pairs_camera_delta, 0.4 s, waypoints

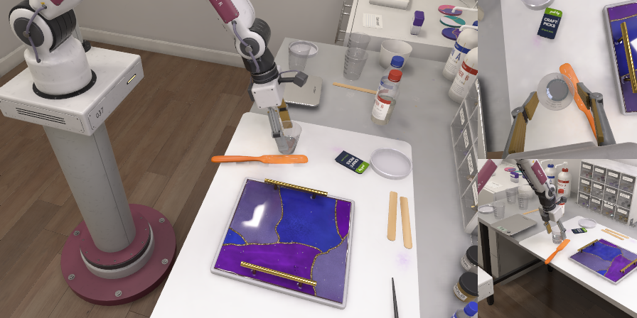R 122 -67 1021, 33 72 61, -21 68 -70, 84. Camera 721, 2 -71 -70

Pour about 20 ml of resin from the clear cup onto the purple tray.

position x=+9 y=+20 z=+16 rotation rx=-0.1 ry=+0.2 rz=-0.2
